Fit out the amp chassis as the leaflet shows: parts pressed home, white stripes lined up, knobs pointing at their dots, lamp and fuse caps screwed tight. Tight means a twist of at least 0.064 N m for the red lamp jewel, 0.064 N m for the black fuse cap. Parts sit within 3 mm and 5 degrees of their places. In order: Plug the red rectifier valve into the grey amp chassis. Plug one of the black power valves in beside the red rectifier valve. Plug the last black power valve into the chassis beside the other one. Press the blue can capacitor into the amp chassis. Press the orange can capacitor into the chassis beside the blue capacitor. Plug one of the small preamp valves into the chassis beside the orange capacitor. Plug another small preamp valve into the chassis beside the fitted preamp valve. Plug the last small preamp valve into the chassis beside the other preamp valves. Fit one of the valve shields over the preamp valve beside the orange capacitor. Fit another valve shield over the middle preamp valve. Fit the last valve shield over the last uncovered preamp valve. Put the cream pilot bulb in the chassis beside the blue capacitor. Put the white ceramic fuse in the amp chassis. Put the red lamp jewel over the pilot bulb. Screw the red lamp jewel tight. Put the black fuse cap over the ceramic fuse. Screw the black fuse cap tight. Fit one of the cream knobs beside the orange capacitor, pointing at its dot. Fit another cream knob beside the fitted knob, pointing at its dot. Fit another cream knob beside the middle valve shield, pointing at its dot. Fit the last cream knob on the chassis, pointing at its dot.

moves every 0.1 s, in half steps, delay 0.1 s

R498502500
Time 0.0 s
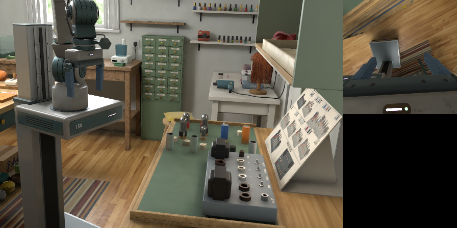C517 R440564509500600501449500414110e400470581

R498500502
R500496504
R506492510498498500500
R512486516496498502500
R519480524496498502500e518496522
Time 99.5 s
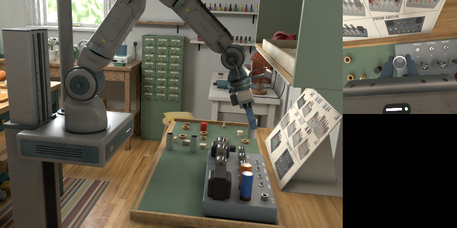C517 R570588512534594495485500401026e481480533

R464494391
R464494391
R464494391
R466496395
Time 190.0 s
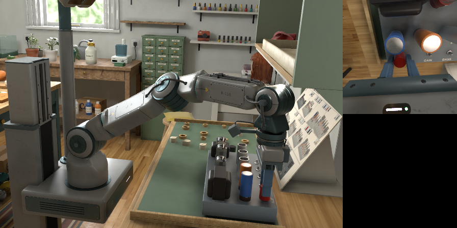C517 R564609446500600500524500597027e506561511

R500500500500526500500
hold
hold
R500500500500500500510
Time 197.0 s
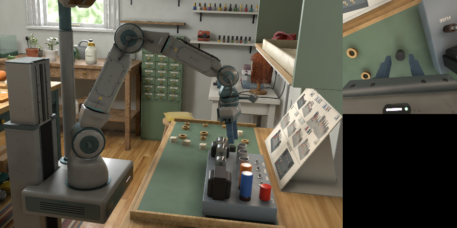C517 R561612544516598493461500408040e468525552

hold
R502526498
R502548498
R502546498
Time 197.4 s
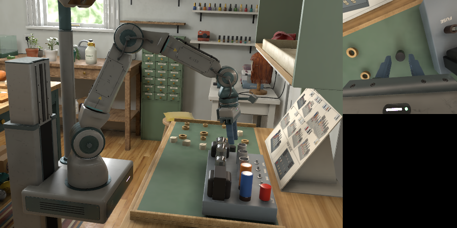C517 R561615544516598493460500408040e470526552

R500524498
hold
R500502500
hold
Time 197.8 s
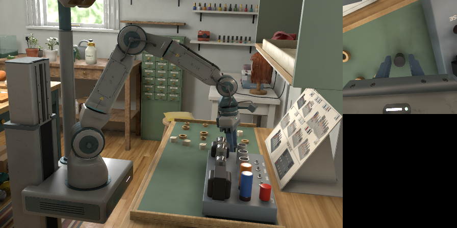C517 R562620544516598493460500408040e471527553

R500500500500500500460
hold
hold
hold
hold
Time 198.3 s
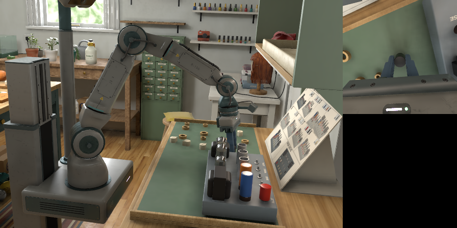C517 R562620544516598493460500408024e471527553

hold
R500476500500482500500
R502450496500460500500
R502426480500436500500
R503422462498420500500
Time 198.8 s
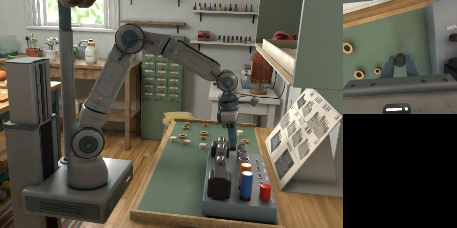C517 R562612543517599498485500401024e468525549

R507432438498410500500
R506450420500410500500
R508468408500426500500
R508478406500446500500
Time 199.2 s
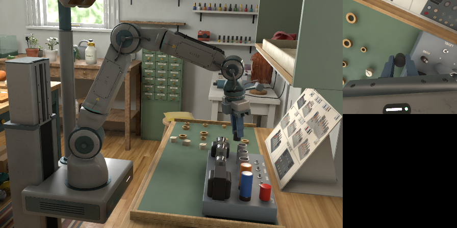C517 R563600527516598508543500410024e469525541

R506492424500470500500
R505502444
R501504472
hold
